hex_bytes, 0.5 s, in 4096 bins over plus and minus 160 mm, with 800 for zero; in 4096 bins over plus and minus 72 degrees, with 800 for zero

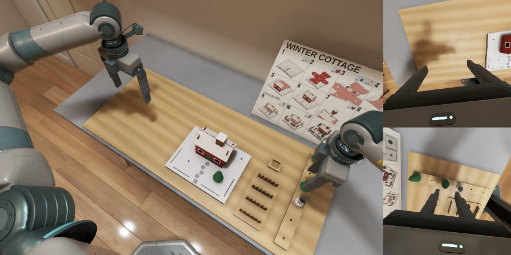R 337 642 232, -1 100 0, -48 0 -88, 50. L -221 581 532, 0 100 0, 83 0 -55, 128. Base. Camera 759, -2 84 54, 100 2 0

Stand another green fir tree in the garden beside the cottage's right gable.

81B7ED8038077F08139C7800800800800800800003800800800
